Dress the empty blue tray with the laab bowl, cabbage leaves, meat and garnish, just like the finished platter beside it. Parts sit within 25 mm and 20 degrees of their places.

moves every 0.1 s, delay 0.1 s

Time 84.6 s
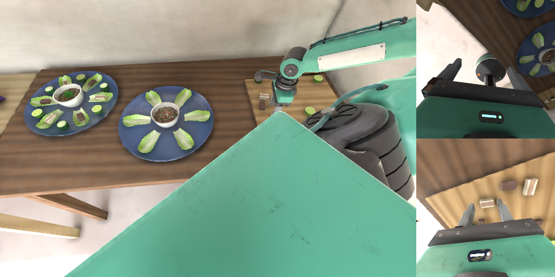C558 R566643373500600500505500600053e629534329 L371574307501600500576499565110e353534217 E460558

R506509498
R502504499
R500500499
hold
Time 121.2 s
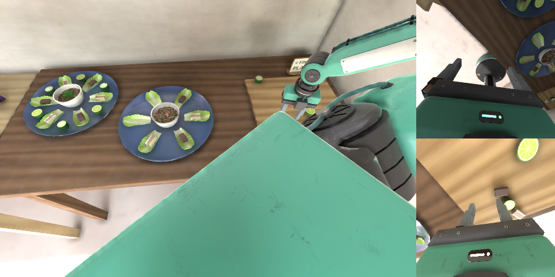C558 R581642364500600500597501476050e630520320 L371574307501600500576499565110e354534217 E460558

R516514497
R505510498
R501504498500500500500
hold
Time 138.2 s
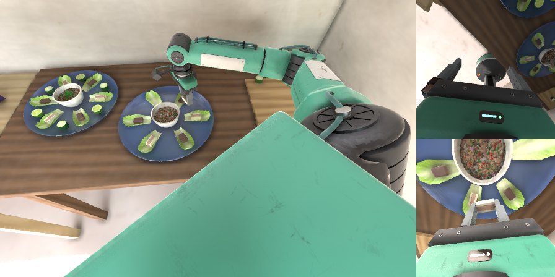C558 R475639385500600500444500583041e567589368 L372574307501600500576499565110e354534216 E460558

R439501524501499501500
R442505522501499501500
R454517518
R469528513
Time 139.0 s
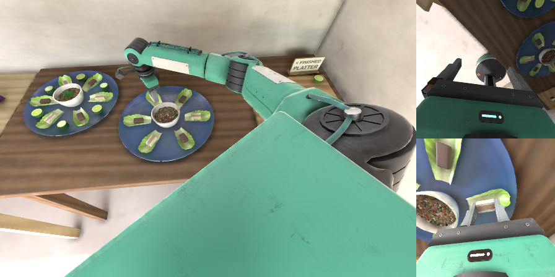C558 R440653398500600499443501582041e528594367 L372574307501600500576499565110e354534216 E460558

R501507499
hold
hold
R502499500
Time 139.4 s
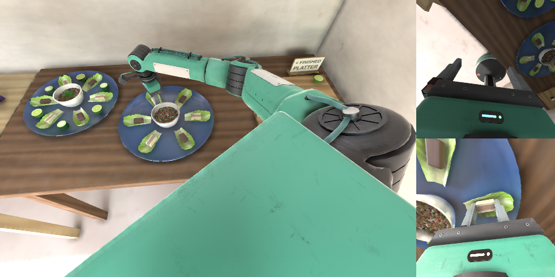C558 R440657398500600500443500582041e528596366 L372574307501600500576499565110e354534216 E460558

hold
hold
R501499500
R502499500
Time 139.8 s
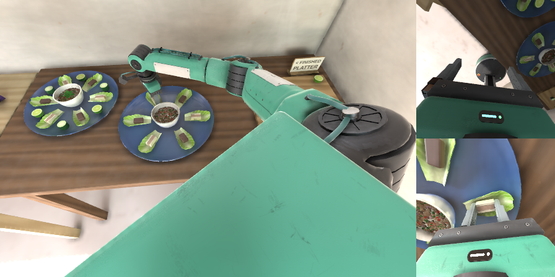C558 R440657399500600500443500582041e528596366 L372574307501600500576499565110e354534216 E460558

hold
hold
hold
R500499500500499500509
hold
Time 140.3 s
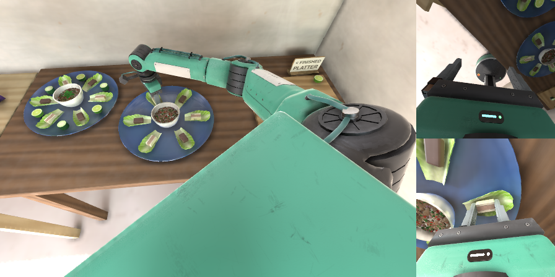C558 R441657399500600500443500582041e529596366 L372574307501600500576499565110e354534216 E460558

hold
hold
R501492499
R501479499
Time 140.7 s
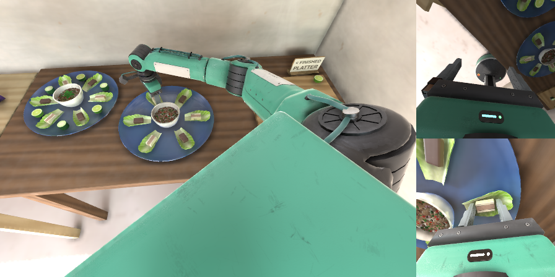C558 R441657399500600500442500581050e528596366 L372574307501600500576499565110e354534216 E460558

R508466497
R521458492e523485510
R539463487500500500497e541487510
R555478483
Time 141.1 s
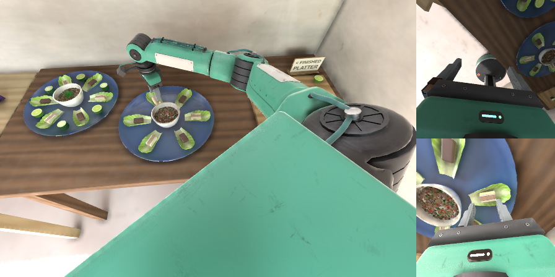C558 R445645398500600500442500581050e534592369 L372574307501600500576499565110e355534216 E460558

R564493480
R567499478
R566500478
R565500478
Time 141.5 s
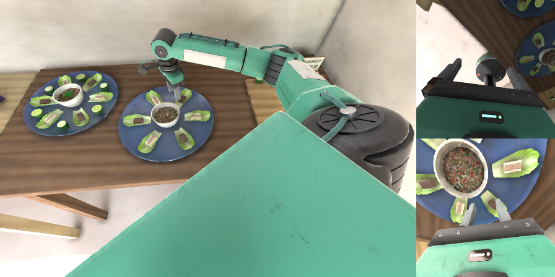C558 R469639390499600500442499582047e560590369 L372574307501600500576499565110e354534216 E460558

R565500478500500499500
R566500478
R566499478
R566499479
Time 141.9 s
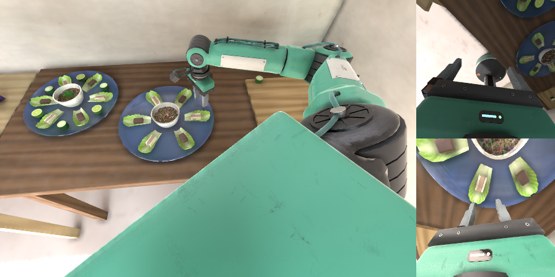C558 R496640381500600501442499582047e588583363 L372574307501600500576499565110e354534216 E460558

R566500479
R565500478
R565499478
R564498479
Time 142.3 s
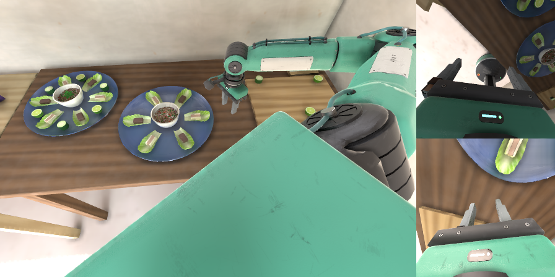C558 R524640373500600501442499582047e613564350 L372574307501600500576499565110e354534216 E460558

R564499478e529440462
R564499478500499500500e522442460
R564499479e516444459
R565499479e509447461
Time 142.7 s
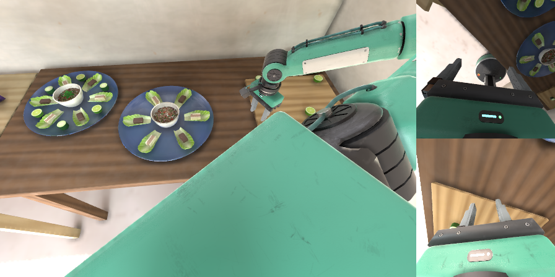C558 R551640364500600500442499581047e626537334 L372574307501600500576499565110e354534217 E460558

R563500479e505455464
R560503480e502464469
R553507482
R542512486
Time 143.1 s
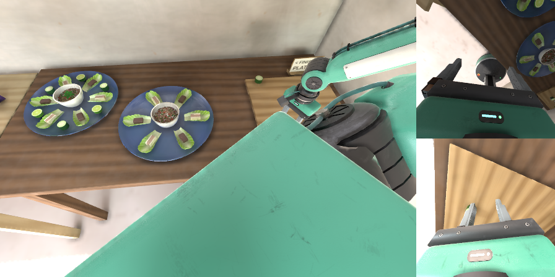C558 R578641356499600500442499581047e629517318 L371574307501600500576499565110e354534217 E460558

R528514491
R515514495
R505510497
R501504498500500499500
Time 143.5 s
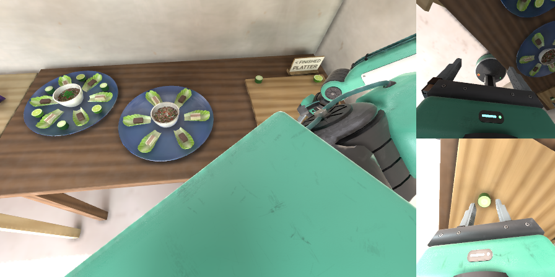C558 R591646352499600500442499581047e629513315 L371574307501600500576499565110e353534217 E460558

hold
hold
hold
hold
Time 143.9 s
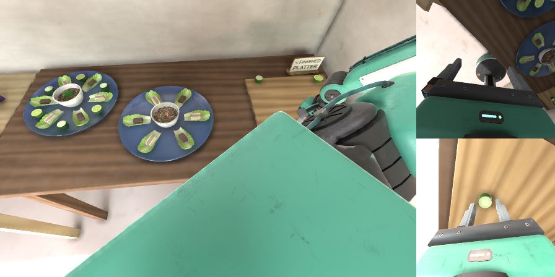C558 R592647352500600500442500581047e629514316 L371574307501600500576499565110e354534217 E460558

hold
R499499499
hold
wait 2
R500508499
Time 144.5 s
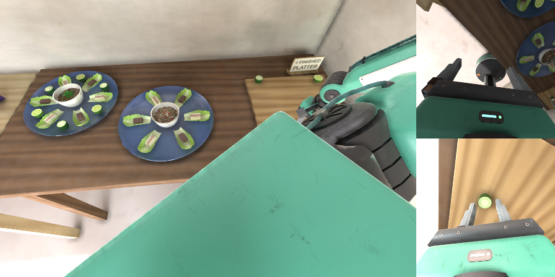C558 R591647352500600500442500581047e629514316 L371574307501600500576499565110e354534217 E460558

R500516498
R500517498
R500512499
R500506499
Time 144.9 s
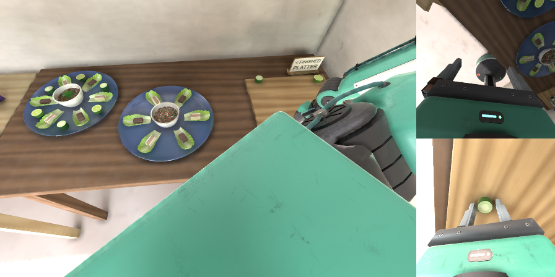C558 R591653352500600500442500581047e629518320 L371574307501600500576499565110e353534217 E460558

hold
hold
R500498499500500500497
hold
R500499499500500500497
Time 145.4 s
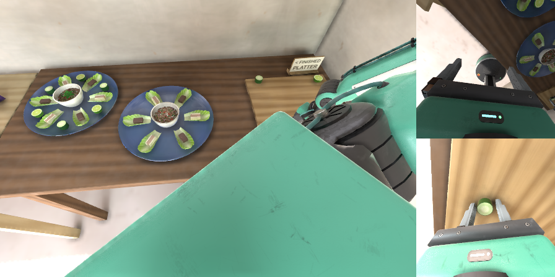C558 R591655352500600500442500581045e629519321 L371574307501600500576499565110e354534217 E460558

hold
R500499499500500500497
hold
R500499498500500500497
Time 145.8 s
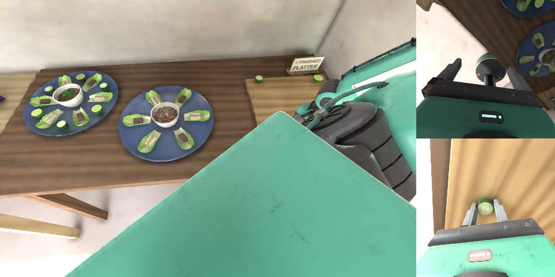C558 R591655352500600500442500581039e629519321 L371574307501600500576499565110e354534217 E460558

R500499498
R500499499500500500497
R500499499
R500497499
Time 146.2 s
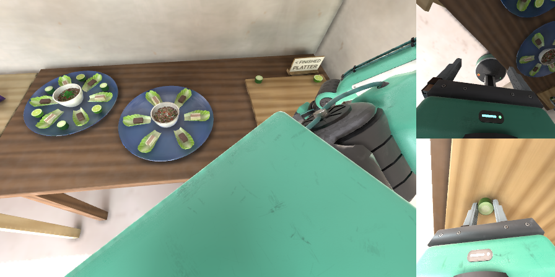C558 R591655352500600500442500581035e629519321 L371574307501600500576499565110e354534217 E460558

R500488498
R500479498e501488487
R500478498
R500481499
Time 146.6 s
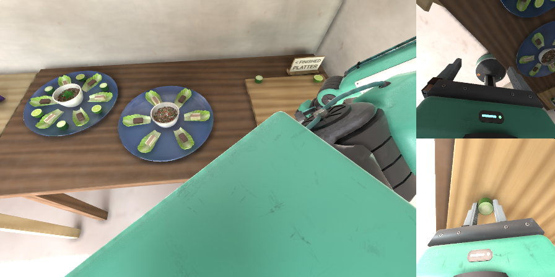C558 R592650351500600499442501581035e629516318 L371574307501600500576499565110e353534217 E460558

R500489499
hold
hold
hold
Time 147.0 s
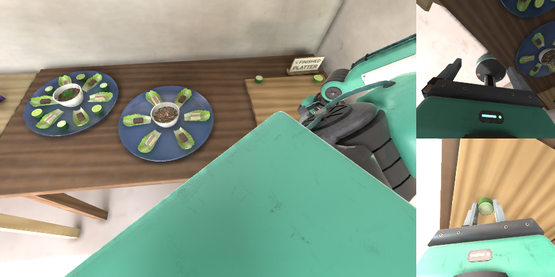C558 R591645352500600500442500581035e629513315 L371574307501600500576499565110e354534217 E460558

R487494498
R472489497
R454487495501501500500
R441487494e501523517
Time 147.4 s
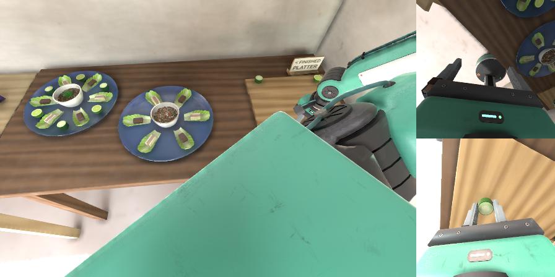C558 R586643352500600500442500581035e628513316 L371574307501600500576499565110e353534217 E460558

R433490494500501500500e501535527
R432494494500502500500e497547536
R430498493e491557544
R430499492500501501500e484566546
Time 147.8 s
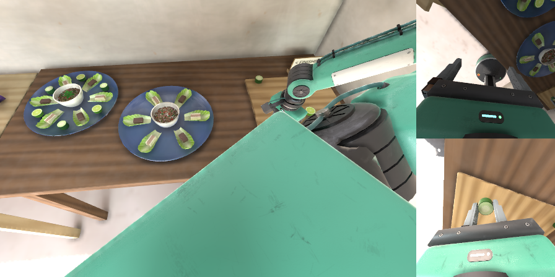C558 R559640350501600500443500582035e629527326 L371574307501600500576499565110e354534217 E460558

R431499492500501501500
R431499492500502500500
R431500491500502500500
R430500491
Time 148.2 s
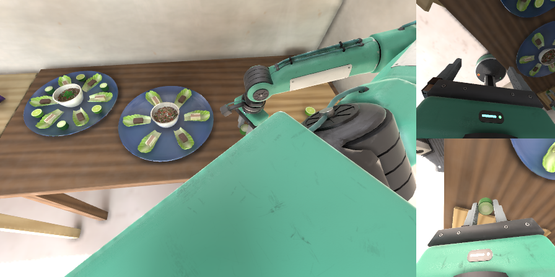C558 R530640347500600500445500584035e618556346 L372574307501600500576499565110e354534217 E460558

R430500490500501501500
R430499490
R430499490500501500500
R431499490500502500500e421537518
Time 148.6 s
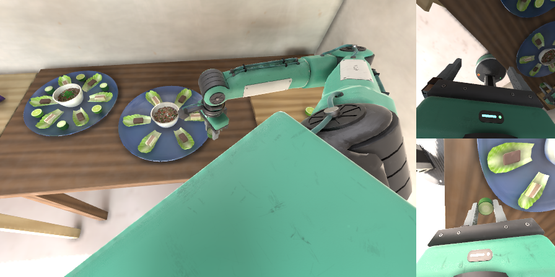C558 R500640343500600500447500585035e591584360 L372574307501600500576499565110e354534216 E460558

R431500490e422527513
R433503490500501501500
R446516491
R462528494
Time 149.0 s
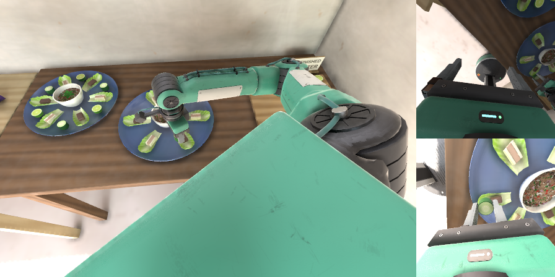C558 R471640339501600500448500586035e559597366 L372574307501600500576499565110e354534216 E460558

R481534497
R495533499
R502526500
R502516500
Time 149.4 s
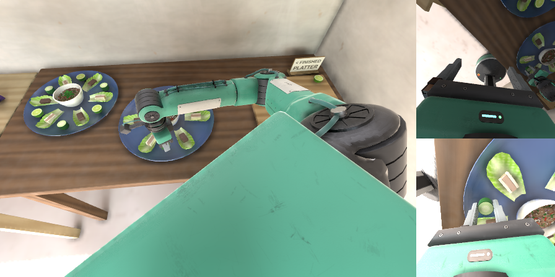C558 R460653338500600500449500586035e550604363 L372574307501600500576499565110e354534216 E460558

R502507500
hold
R501500499
hold
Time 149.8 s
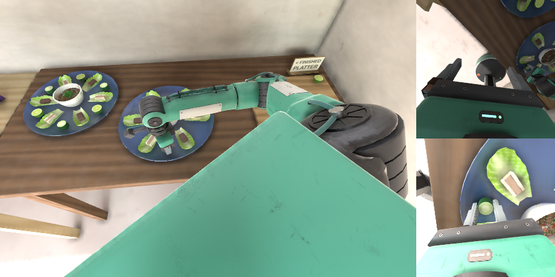C558 R460658338500600500449500586035e551606362 L372574307501600500576499565110e354534216 E460558

hold
hold
R501499500500501500513
hold
hold
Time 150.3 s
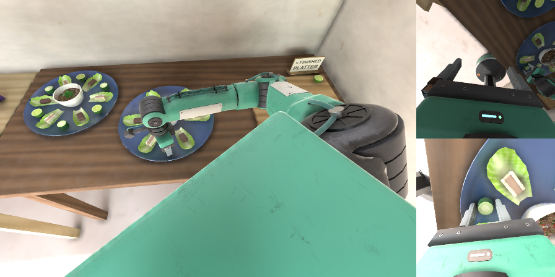C558 R460658338500600500449500586048e551606362 L372574307501600500576499565110e354534216 E460558

hold
R500492499
R500481499
R507467501
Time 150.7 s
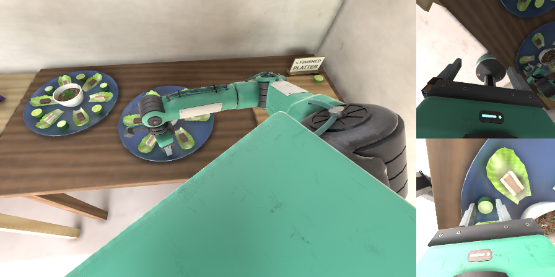C558 R460656338500600500449500586048e550606362 L372574307501600500576499565110e354534216 E460558

R519457504
R535461509500500500505
R552477513
R562491516500501499500
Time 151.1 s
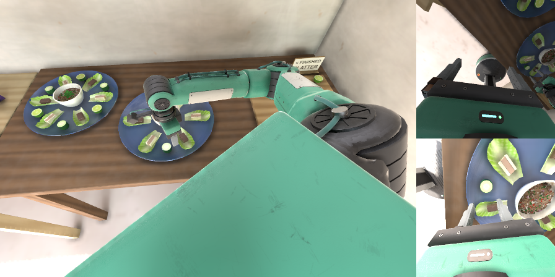C558 R468642340500600500449500586052e557599366 L372574307501600500576499565110e354534216 E460558

R565497517500502499500
R565499518500502500500
R565500517500502500500
R564499517500503500500
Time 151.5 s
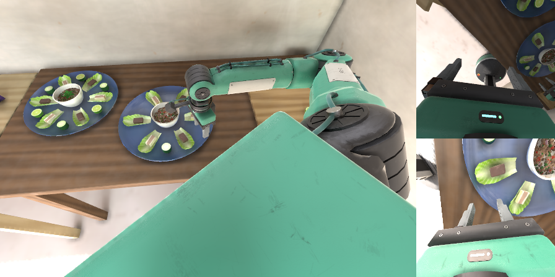C558 R498640348500600500451500587053e586587362 L372574307501600500576499565110e354534216 E460558

R564499517
R564499517500502499500
R564499517500502499500
R564499517500503500500
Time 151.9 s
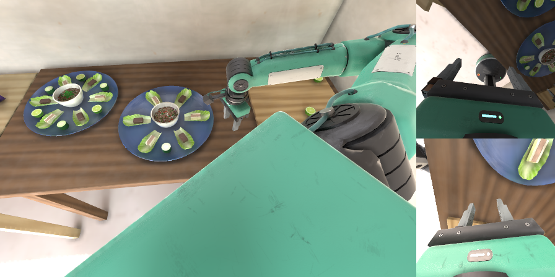C558 R525640356500600500454500589053e612565350 L372574307501600500576499565110e354534216 E460558

R564499517501503500500
R564498517e521449465
R563498516500502499500
R563498517500503500500
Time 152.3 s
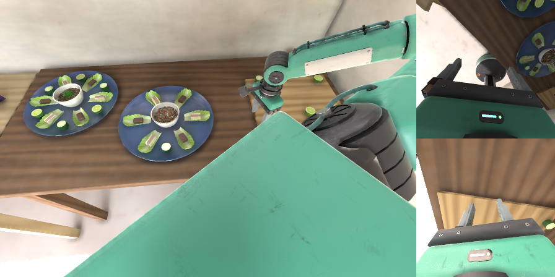C558 R552639364500600500457500591053e626539335 L372574307501600500576499565110e354534217 E460558

R564499517500503500500
R565499517
R564499517500502499500
R562500516500503499500e504490485
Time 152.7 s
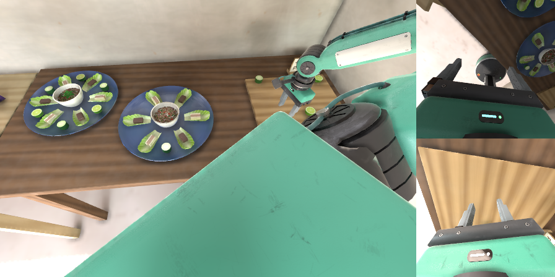C558 R579639372499600500461500592053e629523323 L372574307501600500576499565110e354534217 E460558

R559503516e505498489
R551507514501502500500
R540512510
R526514506
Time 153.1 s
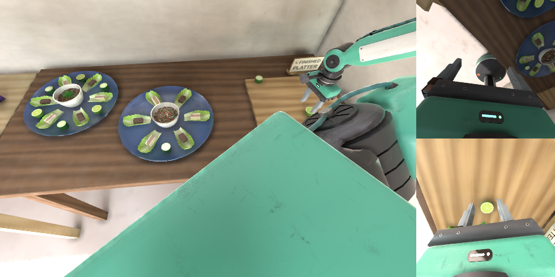C558 R603642379499600500464500593053e631521318 L371574307501600500576499565110e353534217 E460558

R513513503
R505509500
hold
R500500498
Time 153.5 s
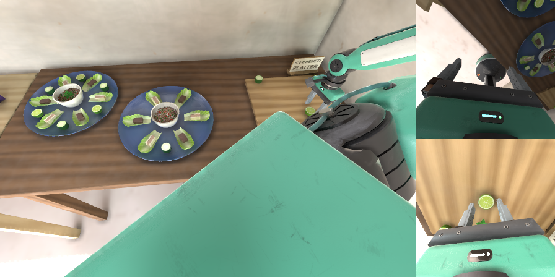C558 R608648380500600500464500593053e631524320 L371574307501600500576499565110e353534217 E460558

hold
hold
R500508500
R501516501
R502516501
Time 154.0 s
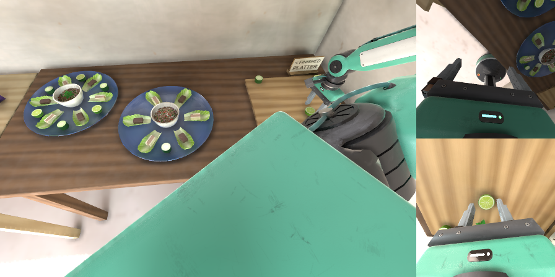C558 R608649380500600500464500593053e631525321 L371574307501600500576499565110e353534217 E460558

R501511500
R500505499
hold
hold
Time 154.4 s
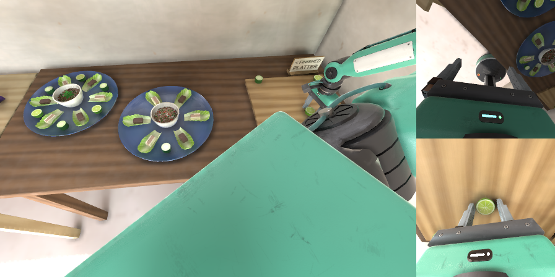C558 R609655380500600500464500593053e630528324 L371574307501600500576499565110e353534216 E460558

R500499498500501500497
hold
R500499499500500500497
hold
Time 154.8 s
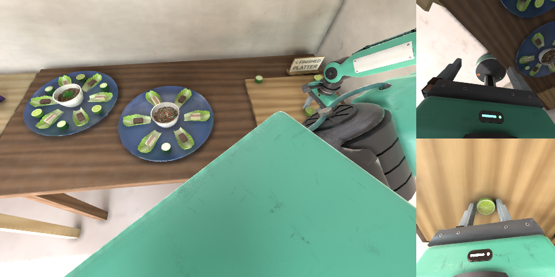C558 R609655380500600500465500594050e630528324 L371574307501600500576499565110e353534217 E460558

R500499499500500500497
hold
R500499499500500500497
hold
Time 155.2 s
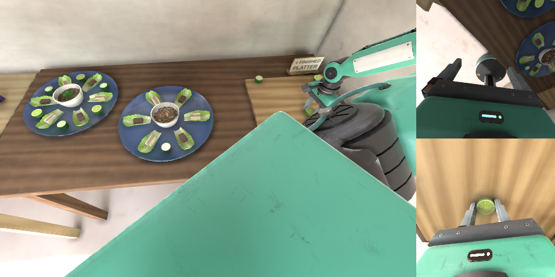C558 R609655380500600500465500594044e630528324 L371574307501600500576499565110e353534217 E460558

R500498499500500500497
hold
R500497499
R499488498
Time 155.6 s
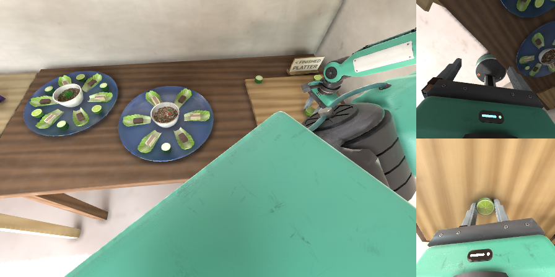C558 R609655381500600500465500594040e630528324 L371574307501600500576499565110e353534217 E460558

R499479498
R500477498
R500481499
R500489499
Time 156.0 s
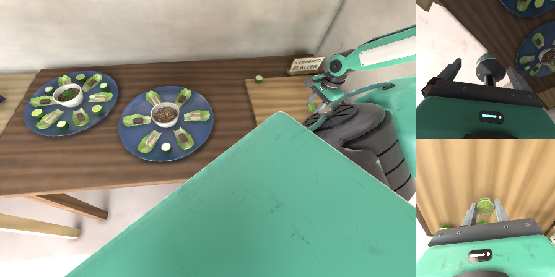C558 R608647380500600500465500594040e631524321 L371574307501600500576499565110e353534217 E460558

R500496499
hold
hold
R488494501
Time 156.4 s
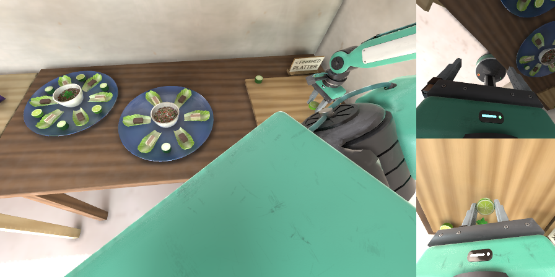C558 R609646380500600500465500594040e631523319 L371574307501600500576499565110e353534217 E460558

R474489503501501500500
R456487506
R444487509500502500500
R436490511500502500500
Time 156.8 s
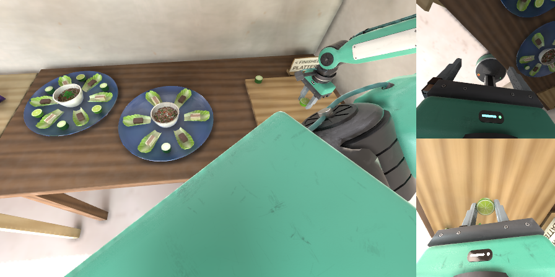C558 R595642383500600500466500594040e630523321 L371574307501600500576499565110e353534217 E460558

R434494512500502500500
R433497511500502500500
R432498511500503500500
R432499511
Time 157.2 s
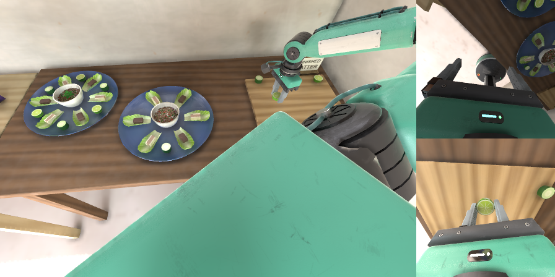C558 R567640388501600500469500595040e627534332 L371574307501600500576499565110e354534217 E460558

R433499511500502501500
R433499511500502501500
R433499511500502500500
R432499511500502500500e457550534
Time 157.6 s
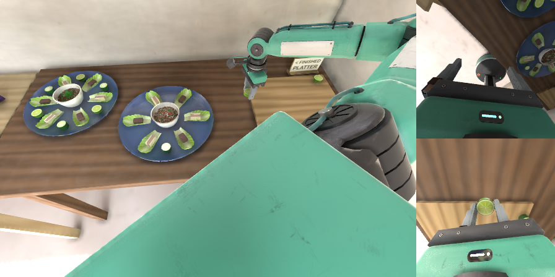C558 R538640393500600500472500596040e618556346 L372574307501600500576499565110e354534217 E460558

R433499512501503500500e451544532
R433498512
R433499511500502500500
R433498511500502501500
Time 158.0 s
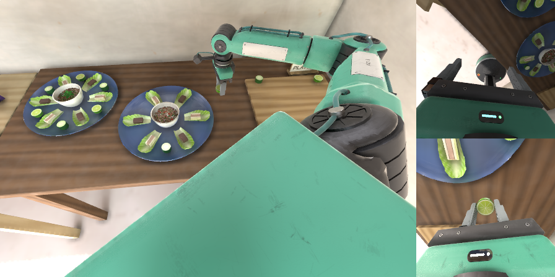C558 R509639399501600500475500597040e598575359 L372574307501600500576499565110e354534216 E460558

R433499511500502501500
R433499511501502500500
R433499511501502500500
R434501511501502500500
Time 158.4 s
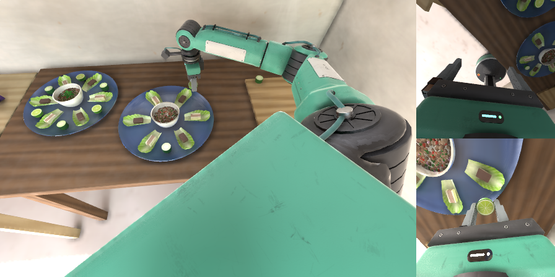C558 R480639404500600500478500598040e571586368 L372574307501600500576499565110e354534216 E460558

R437505511500502501500
R449517509500502501500
R466529506e459508496
R484534503e477509495
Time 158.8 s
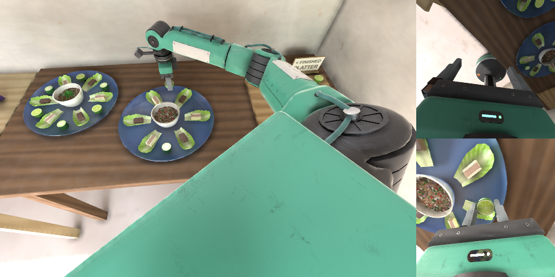C558 R456644408500600499481501598040e544590370 L372574307501600500576499565110e354534216 E460558

R497532501
R502525500
R502515500
R501507499501500500500
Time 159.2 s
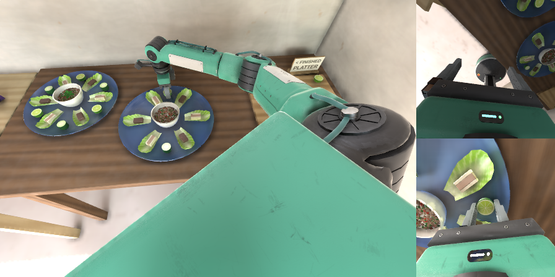C558 R453656409500600499481501598040e538594368 L372574307501600500576499565110e354534216 E460558

hold
hold
hold
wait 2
R502498499
